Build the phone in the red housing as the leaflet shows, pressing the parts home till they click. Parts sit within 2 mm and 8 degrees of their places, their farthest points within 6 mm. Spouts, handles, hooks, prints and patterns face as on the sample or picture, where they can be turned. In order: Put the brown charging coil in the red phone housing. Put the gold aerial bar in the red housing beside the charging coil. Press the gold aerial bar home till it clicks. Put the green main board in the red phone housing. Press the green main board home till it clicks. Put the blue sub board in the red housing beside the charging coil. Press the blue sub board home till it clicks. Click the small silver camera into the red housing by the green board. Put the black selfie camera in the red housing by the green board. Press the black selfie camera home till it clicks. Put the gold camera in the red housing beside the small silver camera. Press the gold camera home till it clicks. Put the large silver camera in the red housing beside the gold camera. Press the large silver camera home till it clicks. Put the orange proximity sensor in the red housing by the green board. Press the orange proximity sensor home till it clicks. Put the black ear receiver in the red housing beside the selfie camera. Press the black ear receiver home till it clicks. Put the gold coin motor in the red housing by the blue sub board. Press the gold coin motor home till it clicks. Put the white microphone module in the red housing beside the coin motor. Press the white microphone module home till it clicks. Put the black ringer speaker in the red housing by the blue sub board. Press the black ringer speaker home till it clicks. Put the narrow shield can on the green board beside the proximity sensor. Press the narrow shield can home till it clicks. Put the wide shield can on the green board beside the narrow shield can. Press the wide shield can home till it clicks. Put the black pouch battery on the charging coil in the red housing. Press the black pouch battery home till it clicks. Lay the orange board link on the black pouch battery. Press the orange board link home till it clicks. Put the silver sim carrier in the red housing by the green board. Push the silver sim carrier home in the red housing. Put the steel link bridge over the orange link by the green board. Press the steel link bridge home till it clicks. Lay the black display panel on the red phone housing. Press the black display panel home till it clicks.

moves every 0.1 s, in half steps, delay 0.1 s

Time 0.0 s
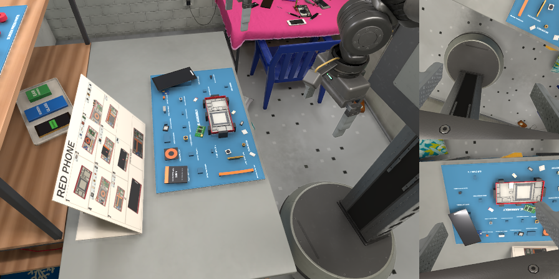C553 R521626457500600500533500406110e572540490 L563624360500600500467500594110e594536306

hold
B505500497
B518500490
B534499481
B547499474
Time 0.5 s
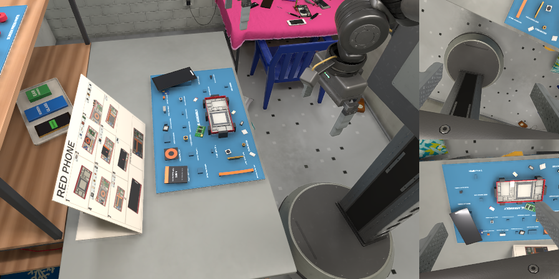C553 R518625458499600500531500405110e569540490 L558623360499600500469500595110e586536305

R488506499 B552499472
B549499475
B538499479
R510494501 B521500488
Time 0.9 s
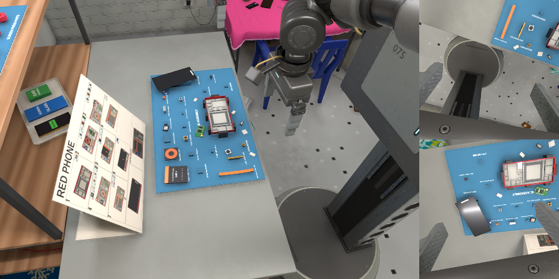C553 R502626462501600500524500403110e559541490 L535625361501600500476500597110e562536305

hold
R512494499
hold
hold
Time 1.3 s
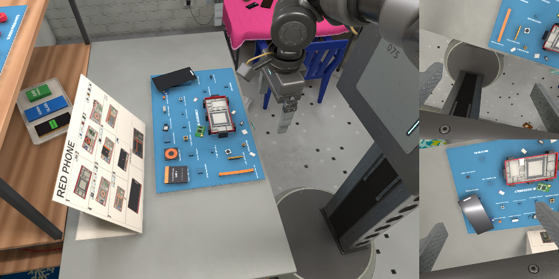C553 R504625463500600500523500403110e558540490 L536624362500600500477500597110e560536305

hold
hold
hold
hold
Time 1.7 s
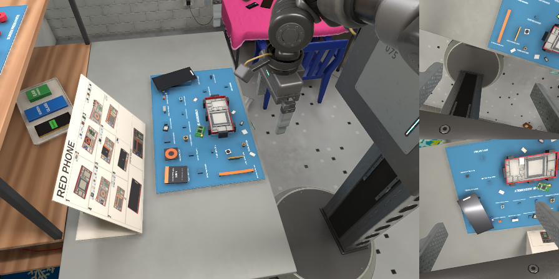C553 R502626463500600500523500403110e558541490 L535624362500600500477500597110e560536305

hold
hold
hold
hold
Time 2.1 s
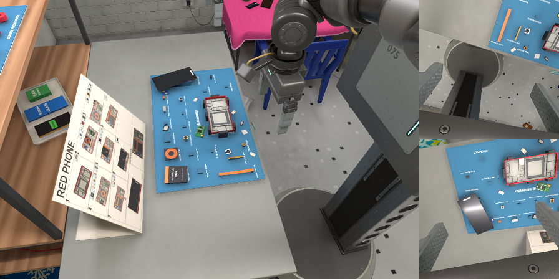C553 R503626463500600500523500403110e558540490 L535624362500600500477500597110e560536305

R502498504
R505498509498498502500
R506498519
R507500527496496502500
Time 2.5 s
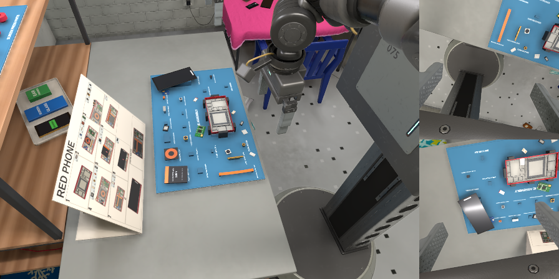C553 R503625464499600499524500403110e559541491 L535624362500600500477500597110e560536305

R508502535496496502500e527508523
R511504539494494505500e533512528
R515506545493492505500e538518534
R517510546493490505500e541526542
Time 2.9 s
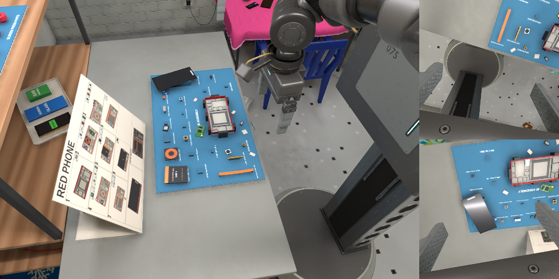C553 R505626471497600496527497404110e563543496 L535624362500600500477500597110e560536305

R520514548491488505500e543532543
R522522548491486507500e545538545
R524530548489482507500e546546547
R525536541487480508500
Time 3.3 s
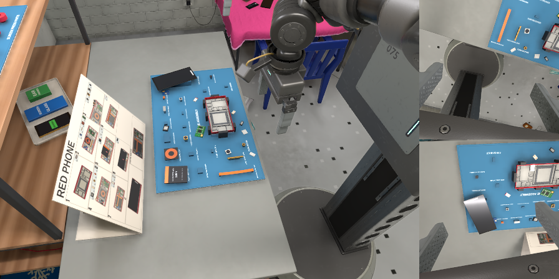C553 R509629480494599489535492407110e572549504 L535624362500600500477500597110e560536305

R524544535485476508500
R523552526485472508500
R520560516485468510500e529576541
R516566502483464510500e520584538
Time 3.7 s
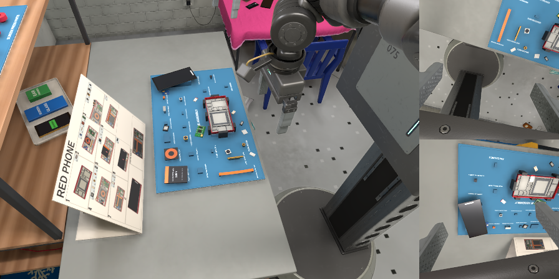C553 R514640487491597476554484417110e581564515 L535624362500600500477500597110e560536305

R511570487483460512500e512590535
R507572473483456514500e501588526
R499572460484452516500e488592519
R494572446484448516500e478594515
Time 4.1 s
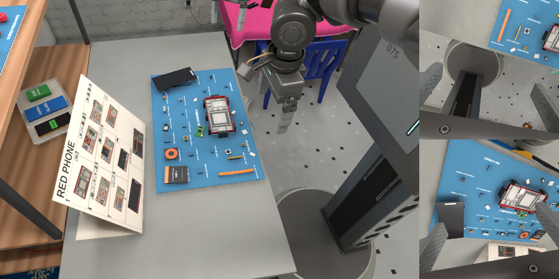C553 R515652484491593464573482435110e582577520 L535624362500600500477500597110e560536305

R488566435486442518500e460590505
R483560425486438522500e451582498
R478552418489436523500e445570490
R476544412489434525500e437564481
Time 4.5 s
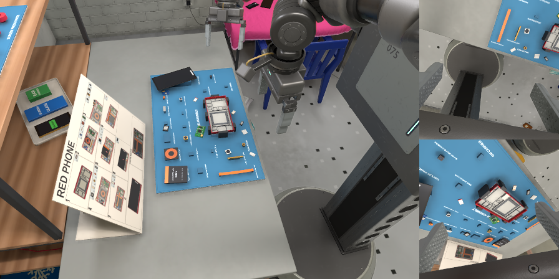C553 R512666469497587451596489475110e573598521 L535624362500600500477500597110e560536305

R475536408493432527500e427550476 Le500500502
R474526410495430529500e422538471
R470516411497428530500e419522463
R472512415499426530500e415506459
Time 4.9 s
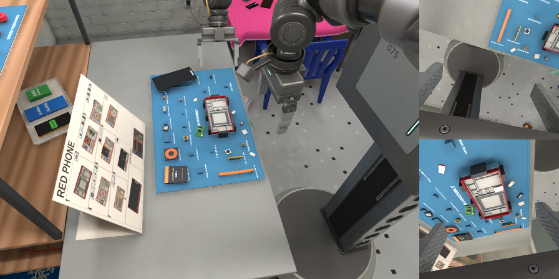C553 R508671454504585448599505516110e563605517 L535624362500600500477500597110e560536305

R471504427503430530500e419490457
R473498439508430531500e426484454
R474494449509432529500e430476452
R475496459513434529500e432466453
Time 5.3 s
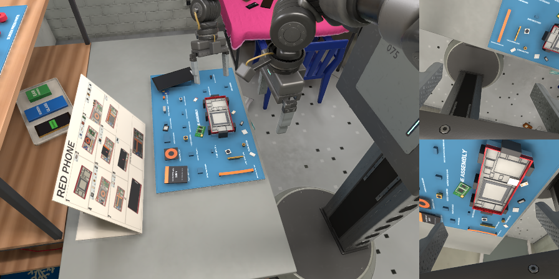C553 R502672439511589455573523564110e543603506 L535624362500600500477500597110e560536305

R474494471515438526500e442454452
R474490483517440524500e448448454
R475488495519444522500e457442455
R474484503521448522500e463444456
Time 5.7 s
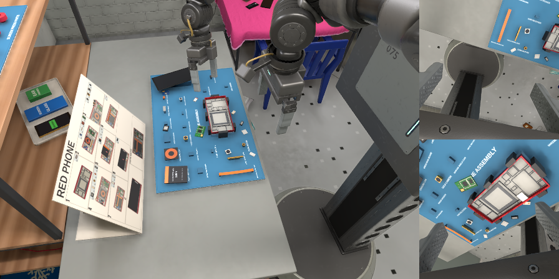C553 R497670435511595470537524590110e533594497 L535624362500600500477500597110e560536305

R473482509520454520500e471444461
R474478515520458516500e478446466
R474476519520462514500e482446466
R476476521519468512500e486450469
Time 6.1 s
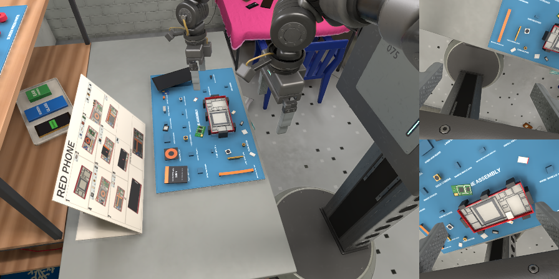C553 R492666438507599486506514599110e528583490 L535624362500600500477500597110e560536305

R478476519517472512500e491454473
R482478518515476510500e496458478
R486482516513482507500e496468482
R489484513511486505500e499476488
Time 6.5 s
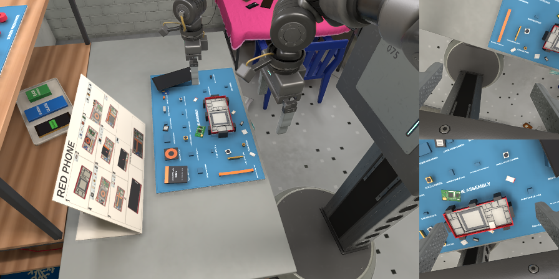C553 R488662441501600497489503599110e527575485 L535624362500600500477500597110e560536305

R493490509506490503500e499486492
R496494504
R498498502
hold
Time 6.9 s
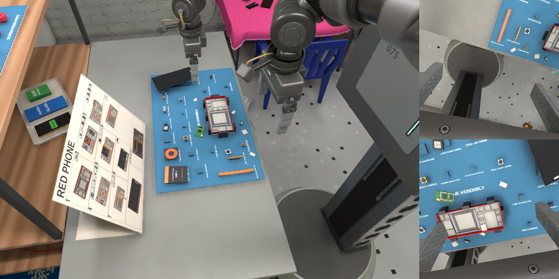C553 R487661442500600500485500599110e527573485 L535624362500600500477500597110e560536305

hold
hold
R497506490502492500500 L503504490500496500500
R494514479502484500460 L503510477500494500500
R490526463500470500460 L505518459500488500500
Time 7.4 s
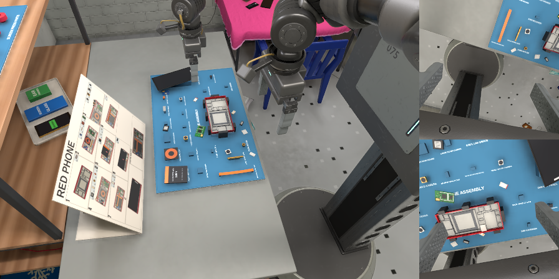C553 R486662441500600500480500598110e526573483 L536625360500600500475500597110e560536303

R484534451500462500460 L508522443500484500500
R481544438500450500460 L510528430500480500500
R478552430500444500470 L513532422500478500500
R475558420500436500500 L514538412500474500500
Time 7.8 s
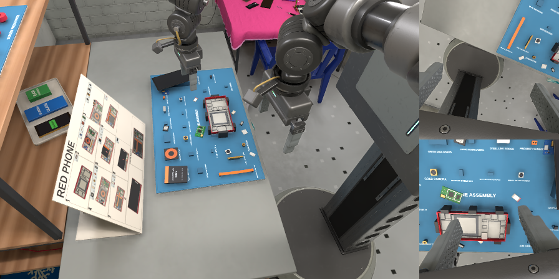C553 R483670430501600500451500587070e519577473 L537630348500600500463500593110e558539292

R474560416500432500500e455536425 L514540408500472500500
R474564412500428500500e456544418 L515542404500472500500
R472566413500428500500e459546410 L517542401500472500500
R472566413498428502500e465540403 L517542401500472500500
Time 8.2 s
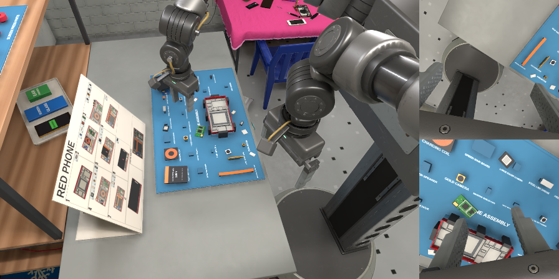C553 R478683414501600501417500556054e510584456 L540638330500600500447500585110e559544275

R472562413498428502500e471544407 L515542404500472498500
R475558418498434502500e478552418 L514538410500474498500
R475554424500438500500 L512534416500474500500
R479544436500446500500 L512530426498478500500
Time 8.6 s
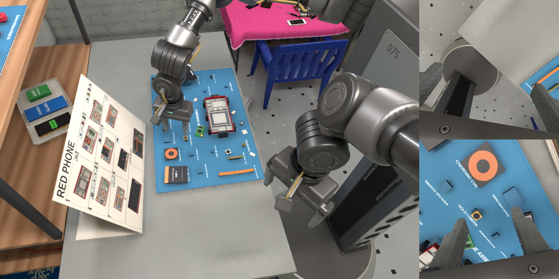C553 R473694398500600501401500514054e505593439 L543646312500600501432500573110e562550259

R481530444500452500500 L511526436498482500500
R487526457498464502500 L509520453500486500500e520514461
R491530471500474502500e496532468 L506514467500490500500
R494522487e498530486 L502506484
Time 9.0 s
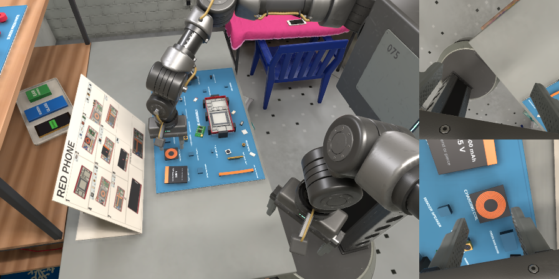C553 R470700389500600501401500487054e505598428 L545650302500600500425500566110e566553250

R497510494500494500500 L502502496498498500500
hold
hold
L500500500
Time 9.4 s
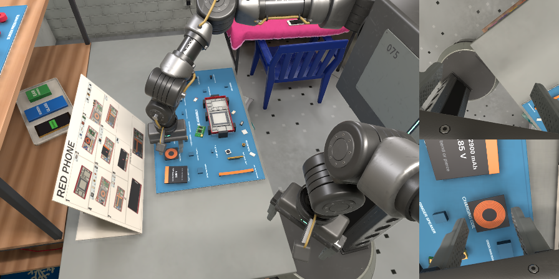C553 R469702388500600501401500485054e505600427 L545651301500600500424500565110e566553250

hold
hold
R500506500
R500512500
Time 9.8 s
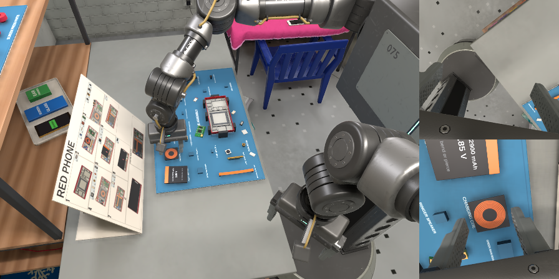C553 R469702388500600501401500485054e505600427 L545651301500600500424500565110e566554250

R500516500
R498514498498500500500
R500510498
hold
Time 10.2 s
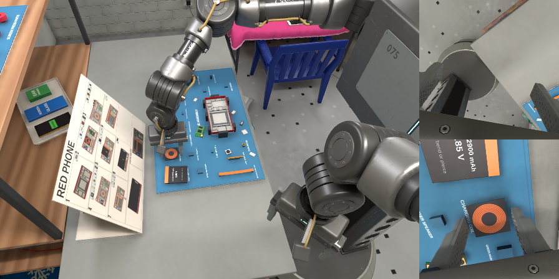C553 R469705388500600500401500485054e505602426 L545651301500600500424500565110e566554250

R500500500
hold
R500500500500500500490
R500500500
hold
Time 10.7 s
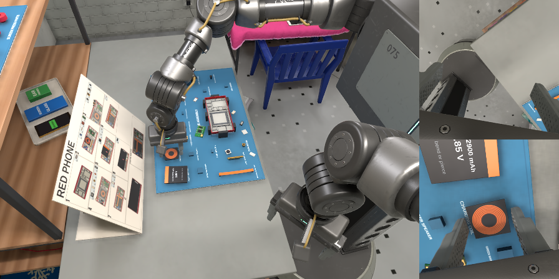C553 R469705388500600500401500485045e505603427 L545651301500600500424500565110e566554250

hold
hold
hold
R500490500
